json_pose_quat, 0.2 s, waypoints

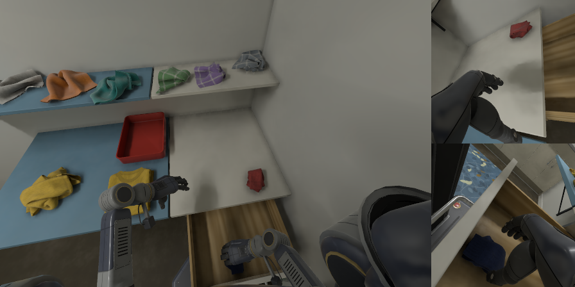R 134 -110 663, 0 0 -100, 0 100 0, 79, tips 15 0 124, 21 93 125, 4 94 125, -12 94 122, -28 95 107. L 364 102 852, 4 -6 -100, -52 85 -7, 96, tips 15 10 124, 21 -104 125, 4 -103 126, -13 -101 122, -28 -100 105. Base. Head -10 52. Camera 110 -18 1490, 60 -10 -79, -17 -98 0
{"right": {"position": [0.134, -0.110, 0.663], "rotation": [0.000, 0.001, -1.000, 0.000], "gripper": 0.079, "thumb": [0.015, 0.000, 0.124], "index": [0.021, 0.093, 0.125], "middle": [0.004, 0.094, 0.125], "ring": [-0.012, 0.094, 0.122], "little": [-0.028, 0.095, 0.107]}, "left": {"position": [0.364, 0.102, 0.852], "rotation": [0.010, -0.269, 0.962, -0.035], "gripper": 0.096, "thumb": [0.015, 0.010, 0.124], "index": [0.021, -0.104, 0.125], "middle": [0.004, -0.103, 0.126], "ring": [-0.013, -0.101, 0.122], "little": [-0.028, -0.100, 0.105]}, "base": [0.000, 0.000, 0.000], "head": [-0.174, 0.906]}

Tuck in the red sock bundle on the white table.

{"right": {"position": [0.134, -0.110, 0.675], "ring": [-0.012, 0.095, 0.122]}, "left": {"position": [0.371, 0.070, 0.853], "rotation": [0.010, -0.235, 0.971, -0.032], "thumb": [0.015, 0.010, 0.123], "middle": [0.004, -0.104, 0.125], "ring": [-0.013, -0.105, 0.121], "little": [-0.028, -0.103, 0.103]}, "base": [-0.001, 0.000, 0.000]}
